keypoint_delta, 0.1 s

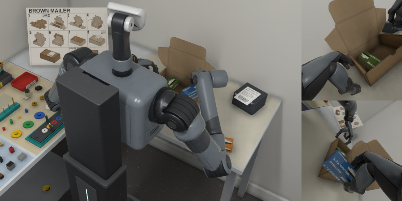R 249 1110 1328, 16 92 36, -58 -20 79, 46, tips 17 14 124, 26 76 124, 6 78 124, -13 42 57. L 24 1177 1467, 28 96 -8, -68 13 -72, 62, tips 17 -8 124, 27 -86 125, 6 -86 125, -13 -40 67. Base. Camera 2035, 2 67 74, 100 -2 0

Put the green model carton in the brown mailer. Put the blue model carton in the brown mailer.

R477501532478498528478503489t501511499i500495499m500494499r500499500 L500500500496501497503499503t500500500i500500500m500500500r500500500 B500500500
